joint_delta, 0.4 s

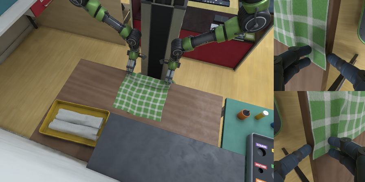R joints -88 -33 91 1 -58 90, 169 -124 10, 63 -3 -78, 78 -3 63, 28, tips 0 -22 144, 12 23 146, -12 23 146. L joints -81 -34 92 1 -58 78, 178 129 11, 63 -3 -78, -78 3 -63, 27, tips 0 22 144, 12 -22 146, -12 -22 145. Torso joints 833. Base. Camera 763 120 902, -45 -16 -88, -29 96 -2

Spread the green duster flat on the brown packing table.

R476494516500490525493t500503501i500494501m500497501 L473493516500492527492t500496501i500505501m500505501
